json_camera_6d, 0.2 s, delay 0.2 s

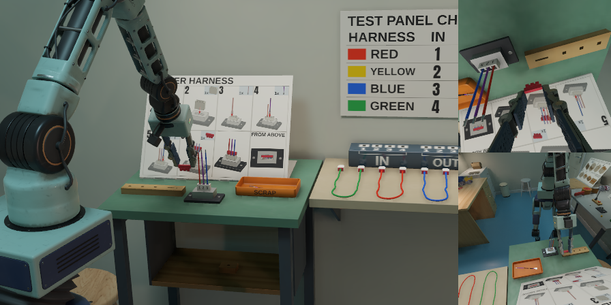R -119 16 2007, 17 63 76, -97 -3 24, 33. Base. Camera 699, -5 -95 -30
{"arm": {"position": [-0.119, 0.016, 2.007], "rotation": [-0.179, 0.774, -0.607, -0.970, -0.034, 0.242], "gripper": 0.033}, "base": [0.000, 0.000, 0.000]}

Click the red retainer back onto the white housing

{"arm": {"position": [-0.062, -0.006, 1.996], "rotation": [-0.182, 0.778, -0.601, -0.967, -0.031, 0.252], "gripper": 0.019}, "base": [0.000, 0.000, 0.000]}
